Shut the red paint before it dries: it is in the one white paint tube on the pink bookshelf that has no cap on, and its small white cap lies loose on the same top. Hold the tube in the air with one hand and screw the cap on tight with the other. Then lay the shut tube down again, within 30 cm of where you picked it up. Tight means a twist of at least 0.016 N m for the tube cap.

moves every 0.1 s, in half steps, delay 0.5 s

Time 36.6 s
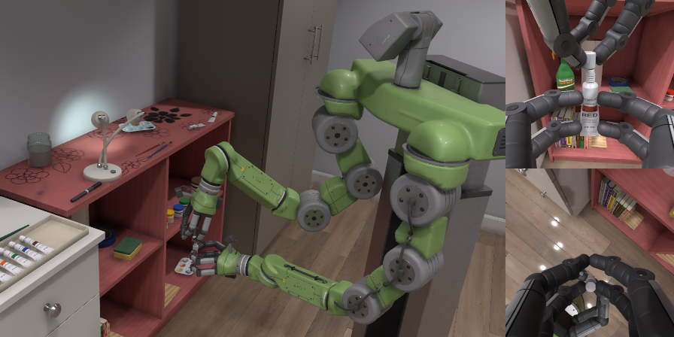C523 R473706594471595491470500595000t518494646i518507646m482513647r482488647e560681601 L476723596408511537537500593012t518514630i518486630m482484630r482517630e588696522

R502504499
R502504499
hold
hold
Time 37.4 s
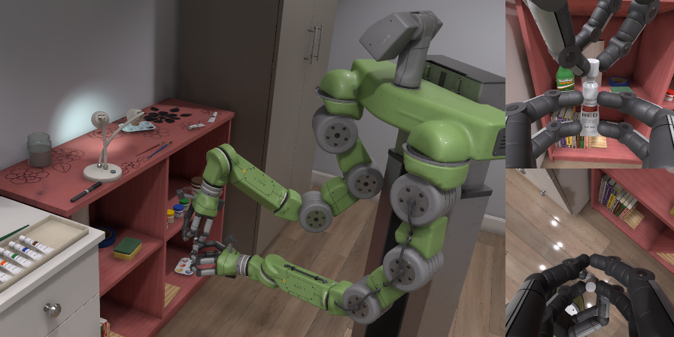C523 R474707594471595491470500595000t518494646i518507646m482513647r482488647e561682601 L476723596408511537537500593012t518514630i518486630m482484630r482517630e588696522

R502502499
hold
R502500499
hold
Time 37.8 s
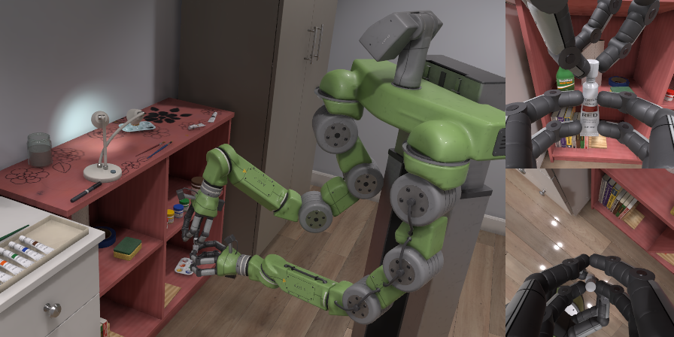C523 R474707594471595491470500595000t518494646i518507646m482513647r482488647e561682601 L476723596408511537537500593012t518514630i518486630m482484630r482517630e588696522

hold
Ri500497499
Rt500498500i500501500m500496499r500502499
Rt500492500i500507500m500502499r500497499
Rt500488501i500511501m500505500r500493500
Ri500511501m500505500r500493500
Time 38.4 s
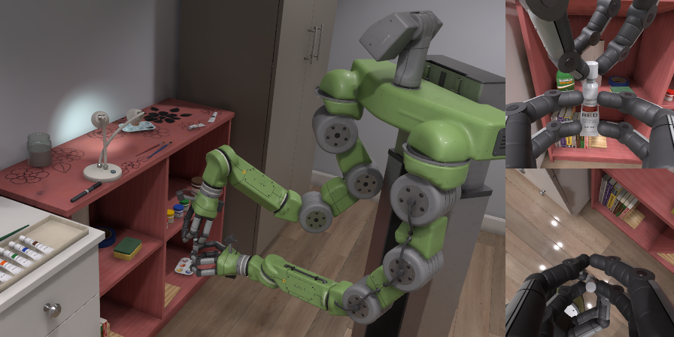C523 R474708594471595491470500595000t518494646i518507646m482514647r482489647e561682601 L476723596408511537537500593012t518514630i518486630m482484630r482517630e588696522

Rm500504500
Rt500498500m500502500
hold
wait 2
R504498501501500496500
